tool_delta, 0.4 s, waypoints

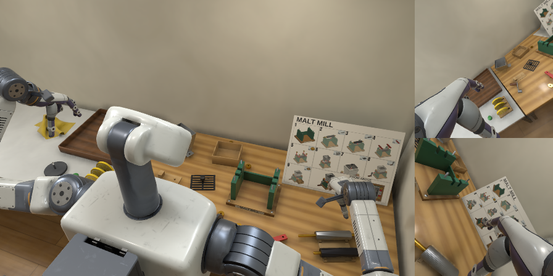R 427 884 725, 26 96 12, -11 -9 99, 96, tips 15 -12 123, 23 106 124, 6 106 125, -10 40 66, -22 39 60. L -479 597 831, 0 100 0, -38 0 -92, 96, tips 15 12 123, 23 -106 124, 6 -106 125, -10 -40 66, -21 -39 60. Base. Camera 1780, -2 63 78, 100 3 0

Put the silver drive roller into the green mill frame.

R513457499513530511500t500500500i499500500m499500500r500500500l500500500 L500500500500500500500t500500500i499500500m500500500r500500500l500500500 B500500500
